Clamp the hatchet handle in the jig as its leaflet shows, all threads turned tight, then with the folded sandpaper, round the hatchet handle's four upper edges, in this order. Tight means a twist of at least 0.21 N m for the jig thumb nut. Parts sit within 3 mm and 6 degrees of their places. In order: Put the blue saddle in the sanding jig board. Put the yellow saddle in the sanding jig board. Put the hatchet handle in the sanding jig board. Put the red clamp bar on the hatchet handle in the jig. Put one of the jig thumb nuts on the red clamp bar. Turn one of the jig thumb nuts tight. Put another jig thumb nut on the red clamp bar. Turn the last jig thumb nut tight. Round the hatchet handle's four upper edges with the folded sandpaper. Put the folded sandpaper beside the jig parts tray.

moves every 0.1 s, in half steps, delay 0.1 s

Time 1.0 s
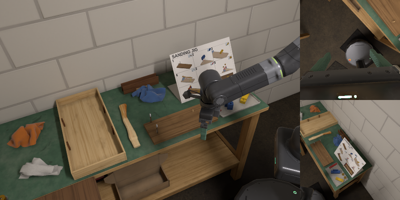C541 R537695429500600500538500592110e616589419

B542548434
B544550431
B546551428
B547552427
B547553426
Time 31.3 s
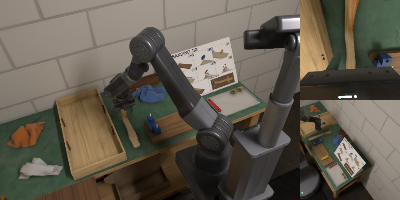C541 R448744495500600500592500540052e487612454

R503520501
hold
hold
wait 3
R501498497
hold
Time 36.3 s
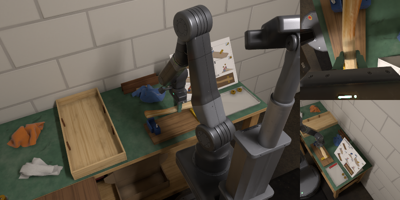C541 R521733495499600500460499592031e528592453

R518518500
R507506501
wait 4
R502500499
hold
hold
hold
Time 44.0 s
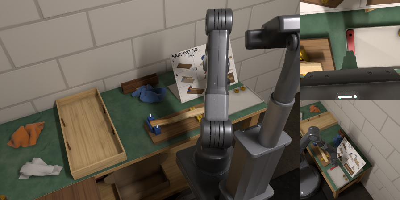C541 R579747529500600500591500542000e558608486

R498532519500490500500
R500544518501492502500
R500546509
R501538502500500500500
R502526499
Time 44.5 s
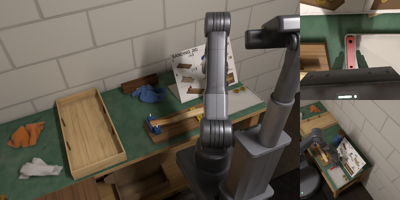C541 R578756532500600500588500547035e558616495

hold
hold
R501500497
hold
hold
hold
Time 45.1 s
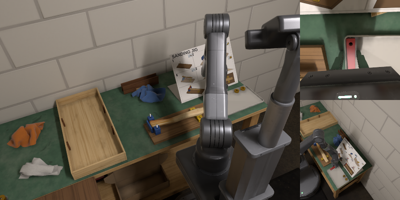C541 R578758532500600500588500547035e558617496

R504500498
hold
hold
hold
R502500499500500500465
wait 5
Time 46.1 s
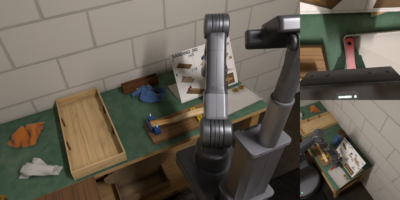C541 R578758532500600500588500547024e558617496

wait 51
R502474499
R501442497
R492408493500502500500
R475394485
R434422467501502497500
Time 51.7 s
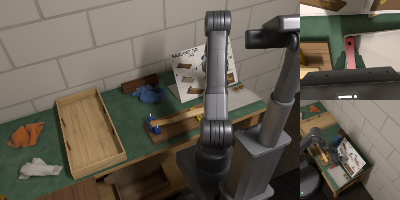C541 R577744531499600499589501546026e556606483

R393462447502504499500
R373484438
R371488437502502499500
R371492437502504499500
R371492437500504500500
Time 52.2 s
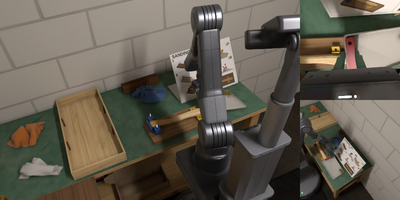C541 R546735516500600500590500543027e538597468

R371492437500502500500
R373492436500502500500
R381494439500502500500
R393494447500502500500
R419494461502502499500
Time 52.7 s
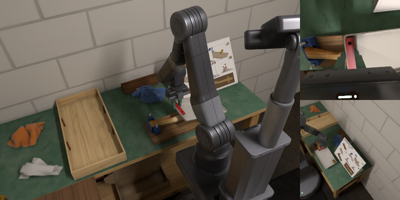C541 R511734499500600499591500540025e522594455

R448496474
R476498487
R494498496500500500500
hold
R503498501
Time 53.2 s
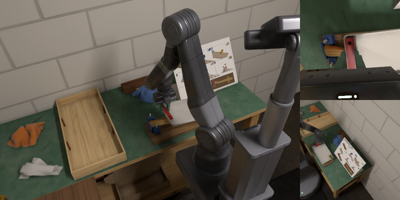C541 R501733494499600500592501540025e519594452

hold
hold
hold
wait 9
R482498491
R460500481
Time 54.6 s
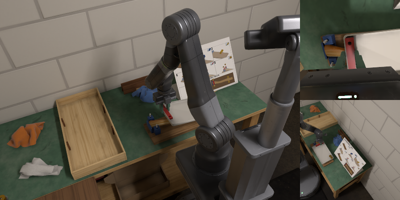C541 R501733494499600500592501540025e518594452

R442500475
R435502471500500500500
R444508476
R464514484
R483516492
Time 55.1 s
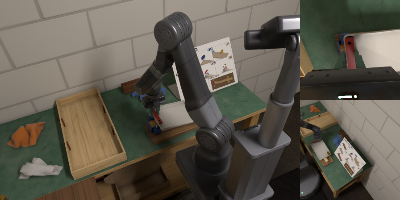C541 R485735488499600499592501539025e510596449

R496516497
R502524499
R502536499
R502546499
R502554499
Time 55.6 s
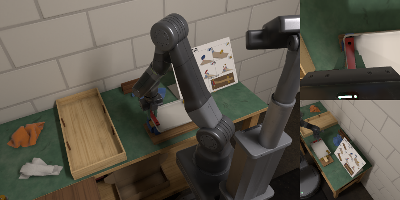C541 R484736487499600500592501540024e508597450

R500502504500500500510
hold
R501504502
hold
R504502500499500498494
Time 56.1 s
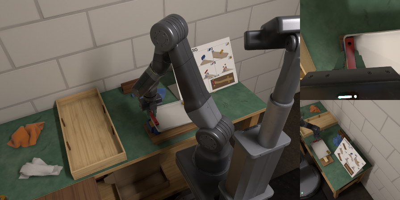C541 R483737488498600500592502540034e508597449

hold
hold
hold
hold
R504500500
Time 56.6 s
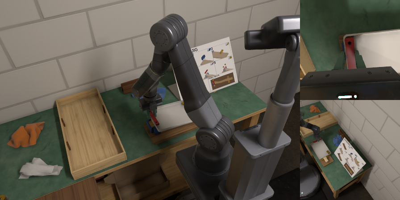C541 R484736488499600499592501540026e508597450

R507500501501500497500
hold
hold
R504498500500500500474
hold
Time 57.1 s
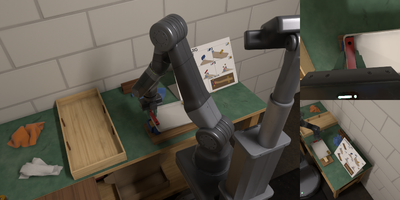C541 R484736488500600500592500540026e508597450

hold
hold
hold
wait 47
R504496500
R504484500
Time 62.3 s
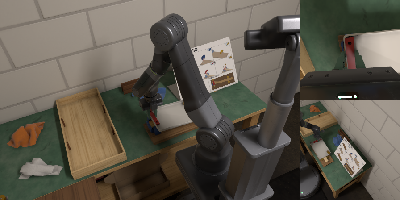C541 R484736488499600499592501540025e509597450

R504472500
R502470499501500497500
R502474499
R504484498
hold
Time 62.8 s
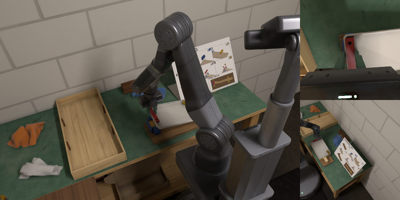C541 R484731488499600499592501540026e513594446

hold
R503498501
hold
hold
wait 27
R516500506
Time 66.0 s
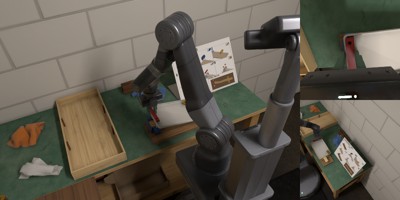C541 R484730488499600499592501540026e513594446

R533504513
R542506518
R544506519
R545504521
R547502520
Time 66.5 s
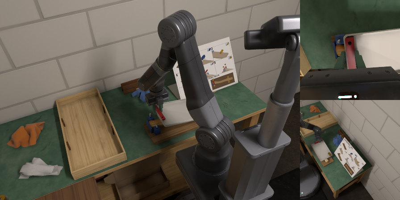C541 R494732493499600499592501540025e516594450

R547500520
R547498520
R547496520
R547496520
R547498520
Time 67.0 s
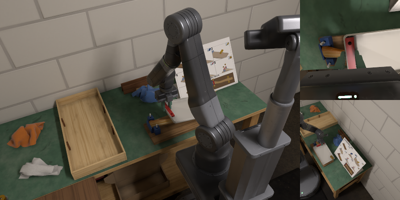C541 R506732498499600499592501540026e522594454

R547498520
R545498521
R545496521
R547496520
R548496522
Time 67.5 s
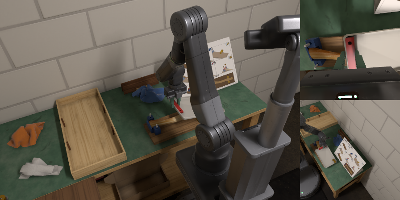C541 R518732504499600499592501540026e527594458

R547498520
R547498520
R547498520
R547498520
R547496520
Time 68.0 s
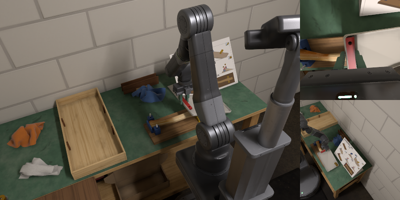C541 R530732510499600499592501540028e533594462

R547496520
R547498520
R547498520
R547496520
R547496520
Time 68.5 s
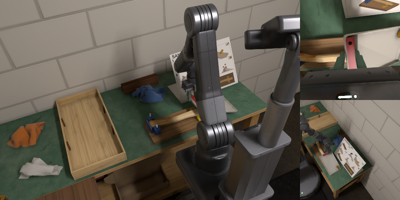C541 R542732515499600499592501540028e538595466

R544498519
R542498518
R536498516
R527498511
R515498504
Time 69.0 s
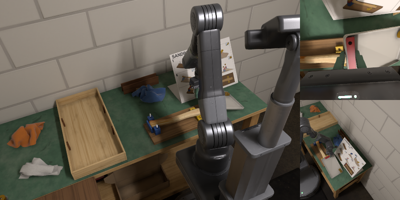C541 R552732520499600499592501540028e543597469

hold
hold
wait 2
R504496500
hold
hold
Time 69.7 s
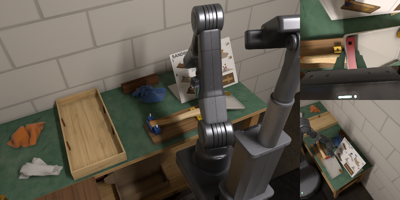C541 R552732520499600499592501540028e543597469

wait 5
R516502506
R532504511
R543506515
R546506518
R546506518
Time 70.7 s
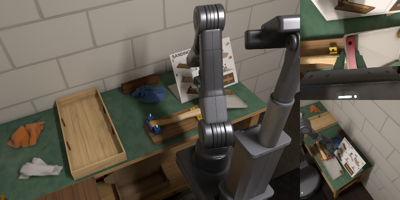C541 R558733523499600499592501540028e547599473

R546508518
R545514516
R543520515
R535528514
R529534510
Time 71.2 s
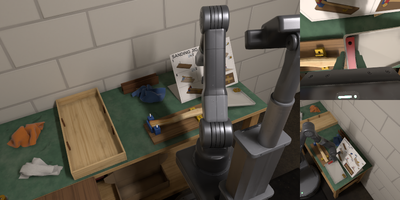C541 R570737528500600500592501540027e553603480

R523540507
R519544507
R516544506
R512542503
R509536500
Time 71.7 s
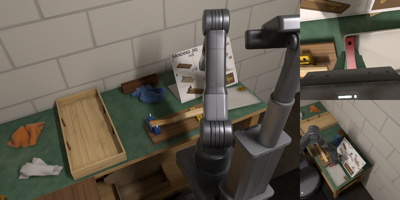C541 R575749530499600499592501540025e556611490

R507530501
R504520500
R501516497
R501514497
R502512499
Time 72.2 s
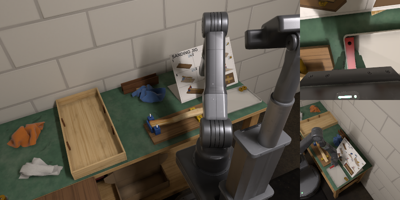C541 R575756530501600500592499540025e556615494

R502508499
hold
hold
hold
R503500496499500503511
hold
